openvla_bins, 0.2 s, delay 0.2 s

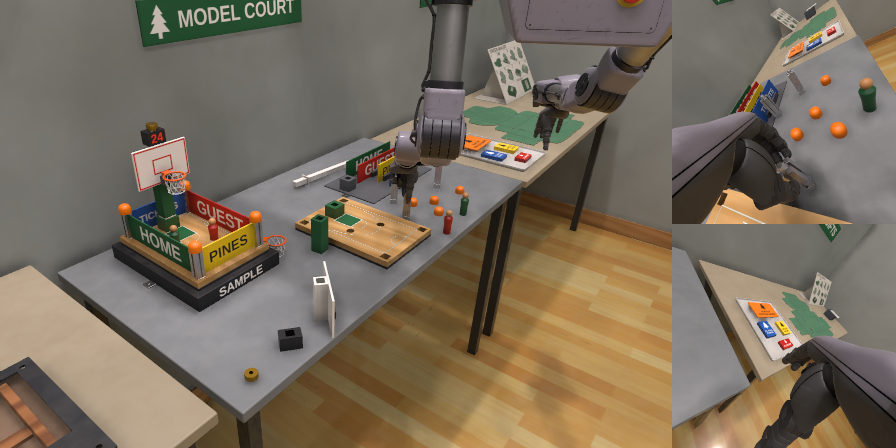R 670 -272 1669, -1 87 49, 16 -48 86, 96, tips 15 -12 123, 26 105 124, 5 106 125, -16 106 122, -40 102 103. L 214 -84 1528, 0 87 49, -9 49 -87, 30, tips 15 -24 124, 22 -69 125, 5 -69 125, -11 -40 66, -27 -38 60. Base. Camera 753, 1 -87 -49

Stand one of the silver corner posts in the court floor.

128 128 128 128 128 128 255 128 128 128 128 128 128 128 128 128 128 128 128 128 128 128 128 128 128 128 128 128 48 128 120 126 128 131 127 128 131 127 128 128 126 128 127 126 128 128 128
